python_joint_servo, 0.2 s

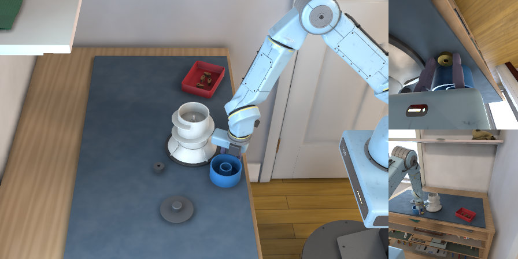R joints 16 45 20 114 -40 31 -46, 526 -7 27, 0 0 -100, -91 41 0, 35. Torso joints 529. Base. Camera 732 1052 1158, -5 -72 -69, -100 4 4
arm.servo_j([0.277, 0.781, 0.354, 1.990, -0.706, 0.545, -0.796])
arm.gripper.move(0.035)
torso.move(0.529)
base.move(0.000, 0.000, 0.000)

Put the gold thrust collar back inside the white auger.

arm.servo_j([0.271, 0.778, 0.346, 1.996, -0.709, 0.531, -0.785])
arm.gripper.move(0.000)
